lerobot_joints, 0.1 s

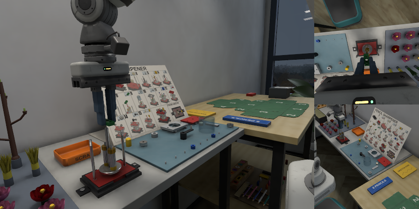R joints -25 17 105 -1 58 35, 506 203 144, 1 -1 -100, 18 98 0, 14. Torso joints 390. Camera 184 458 245, 57 -80 -19, -82 -58 -5
{"j1.pos": -24.7, "j2.pos": 17.2, "j3.pos": 104.6, "j4.pos": -0.6, "j5.pos": 57.8, "j6.pos": 35.5, "grip.pos": 12, "t1.pos": 389.9}

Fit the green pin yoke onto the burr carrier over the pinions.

{"j1.pos": -24.9, "j2.pos": 17.5, "j3.pos": 104.3, "j4.pos": -0.4, "j5.pos": 57.8, "j6.pos": 35.6, "grip.pos": 0, "t1.pos": 389.9}
